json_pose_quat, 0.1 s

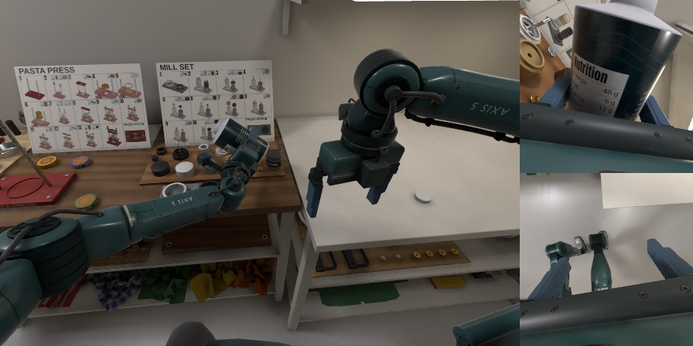R 343 -236 193, 0 0 -100, 0 -100 0, 110. L 665 -128 140, 93 -38 2, -23 -51 83, 79. Base. Camera 112 -22 493, 74 -20 -64, -26 -97 0
{"right": {"position": [0.343, -0.236, 0.193], "rotation": [0.000, -1.000, 0.000, 0.000], "gripper": 0.110}, "left": {"position": [0.665, -0.128, 0.140], "rotation": [0.450, 0.669, 0.202, 0.556], "gripper": 0.079}, "base": [0.000, 0.000, 0.000]}

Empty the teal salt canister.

{"left": {"position": [0.643, -0.140, 0.122], "rotation": [0.327, 0.702, 0.052, 0.631], "gripper": 0.069}}
